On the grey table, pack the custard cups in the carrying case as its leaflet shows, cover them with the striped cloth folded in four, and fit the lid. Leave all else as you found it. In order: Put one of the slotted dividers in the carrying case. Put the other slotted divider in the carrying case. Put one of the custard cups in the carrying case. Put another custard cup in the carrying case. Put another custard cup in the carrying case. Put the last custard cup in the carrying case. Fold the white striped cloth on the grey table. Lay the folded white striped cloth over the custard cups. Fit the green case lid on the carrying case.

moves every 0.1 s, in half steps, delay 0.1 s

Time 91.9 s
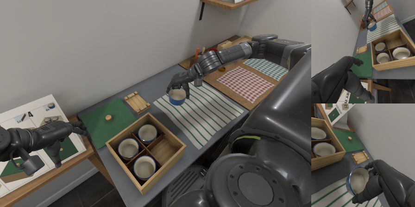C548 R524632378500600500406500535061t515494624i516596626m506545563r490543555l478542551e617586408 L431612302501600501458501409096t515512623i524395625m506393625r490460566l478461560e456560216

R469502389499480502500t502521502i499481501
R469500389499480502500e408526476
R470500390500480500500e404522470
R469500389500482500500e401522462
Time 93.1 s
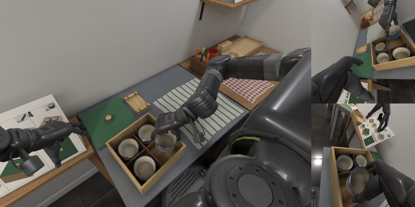C548 R506633321500600500400500505061t516495625i514596625m506545563r490543555l478542551e570599388 L431612302501600501458501409096t515512623i524395625m506393625r490460566l478461560e456560216

hold
Rt498520502i502481502
R500506500500498500500
R498522499
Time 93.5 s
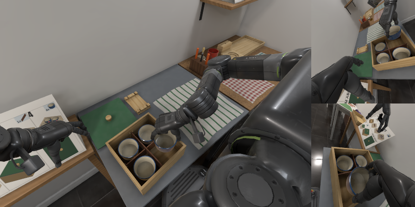C548 R506633321500600500400500505061t515495625i514596625m506545563r490543555l478542551e570599388 L431612303501600501458501409096t515512623i524395625m506393625r490460566l478461560e456560216

R500542500
R502558501t501519502
R502568501e518526493
R502572501e519526492
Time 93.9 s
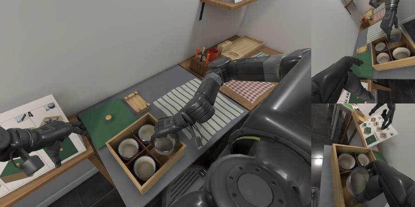C548 R506641321500600500400500505061t513495624i516597626m506545563r490543555l478542551e572603387 L431612302501600501458501409096t515512623i524395625m506393625r490460566l478461560e456560216

R502566501e517524490
R503554500t502519502e514522491
R503542500e509516492
R503530500
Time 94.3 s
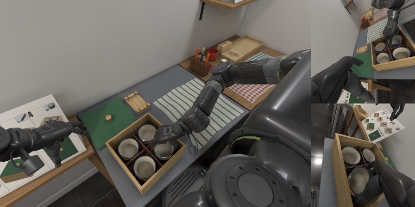C548 R506655321500600500400500504061t514495624i516597626m506545563r490543555l478542551e576608386 L431612302501600501458501409096t515512623i524395625m506393625r490460566l478461560e456560216

R502518501
hold
hold
Rt501515502i500485502
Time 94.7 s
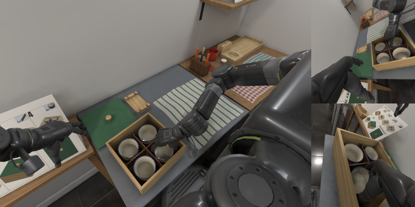C548 R506659321500600500400500504061t515495624i516596626m506545563r490543555l478542551e577609385 L431611302501600501458501409096t515512623i524395625m506393625r490460566l478461560e456560216

Rt500505501i500495501
Rt500499500i500501500
R502496501t500499500i500501500
R502482501t500499500i500501500
R502460501t500499500i500501500
R502434501t500495499i500505499m500499502r500499501l500499501
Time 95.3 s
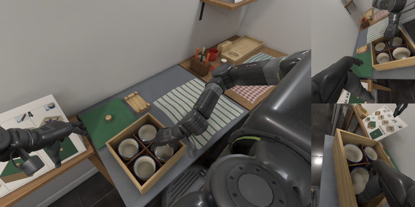C548 R506656321500600500400500505065t514492624i516599625m506545563r490543555l478542551e577608385 L431612302501600501458501409096t515512623i524395625m506393625r490460566l478461560e456560216

R502416501i500506499m500499505r500499502e473466512
R502406501i500505499m500500506r500498506l500499504e468460513
R503410502m500500506r500499504e468460509
R502426501m500500506r500498507l501499506
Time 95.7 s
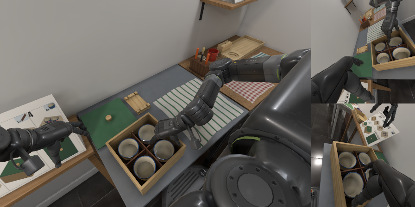C548 R506641321500600500400500505072t515488623i516605624m506545568r490542559l478540553e573603388 L431612302501600501458501409096t515512623i524395625m506393625r490460566l478461560e456560216

R502448501m500499505
R503472500m500499504r500499505l501499504
Rr500500502
hold
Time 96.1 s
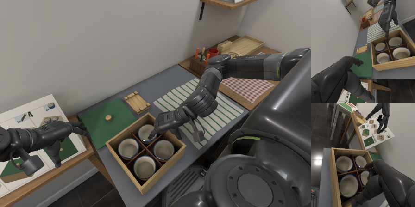C548 R506632321500600500400500505072t515488623i516605624m506544574r490540565l479539559e569598389 L431612302501600501458501409096t515512623i524395625m506393625r490460566l478461560e456560216

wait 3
Ri501500500m500500504
Ri504500500m499505522
Ri506501500m498528544
Ri507501500m499552545
